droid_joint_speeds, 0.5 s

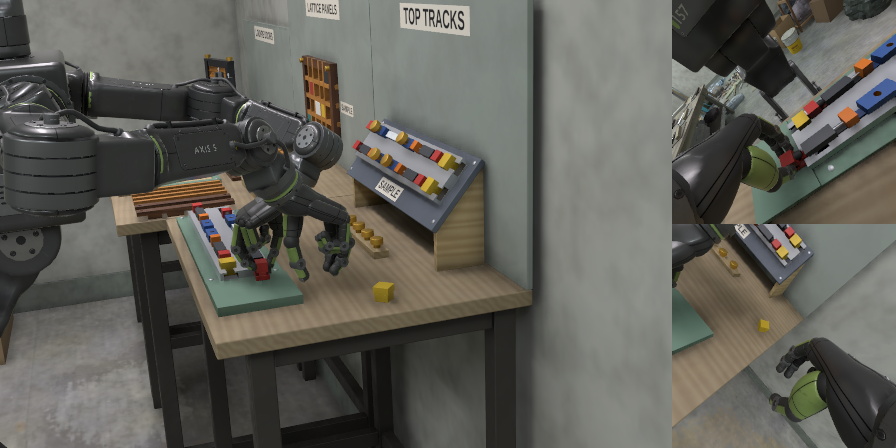R joints 115 88 -122 128 68 -50 31, 402 -318 112, 0 1 -100, 96 30 0, 31, tips 15 24 124, 24 70 125, 6 70 125, -10 40 66, -22 39 59. L joints 80 -3 -95 64 117 -100 -117, 373 -56 48, -3 0 -100, 100 -9 -3, 14, tips 14 -32 124, 24 -62 125, 6 -61 125, -10 -43 56, -22 -41 51. Torso joints 432. Base. Camera 102 -1449 516, 27 92 -28, 95 -30 -6

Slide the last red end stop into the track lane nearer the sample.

[0.00, 0.00, 0.00, 0.00, 0.00, 0.00, 0.00, 0.68, 0.000, 0.000, 0.000, 0.000, 0.000, 0.000, 0.000, 0.000, 0.000, 0.000, 0.000, 0.000, 0.000, 0.000, 0.000, 0.02, 0.31, -0.02, 0.30, 0.00, 0.03, 0.00, 1.00, 0.000, 0.000, 0.000, 0.000, 0.000, 0.000, 0.000, 0.000, 0.000, 0.000, 0.000, 0.000, 0.000, 0.000, 0.000, 0.001, 0.000, 0.000, 0.000]
